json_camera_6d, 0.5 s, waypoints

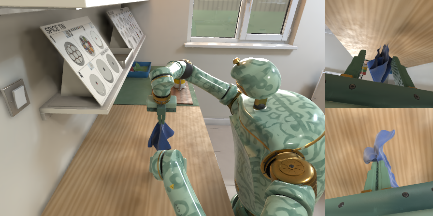R -3 54 853, -1 73 68, 100 3 -2, 2. L 19 204 733, 2 27 96, -100 -3 3, 52. Base. Camera 676, 2 -88 -47
{"right": {"position": [-0.003, 0.054, 0.853], "rotation": [0.039, -0.682, 0.730, 0.999, 0.030, -0.025], "gripper": 0.002}, "left": {"position": [0.019, 0.204, 0.733], "rotation": [-0.041, 0.963, -0.265, -0.999, -0.034, 0.029], "gripper": 0.052}, "base": [0.000, 0.000, 0.000]}

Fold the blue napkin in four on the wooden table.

{"right": {"position": [-0.003, 0.053, 0.853], "rotation": [0.039, -0.682, 0.730, 0.999, 0.031, -0.025], "gripper": 0.002}, "left": {"position": [0.014, 0.209, 0.774], "rotation": [-0.030, 0.998, 0.049, -0.999, -0.031, 0.029], "gripper": 0.027}, "base": [0.000, 0.000, 0.000]}
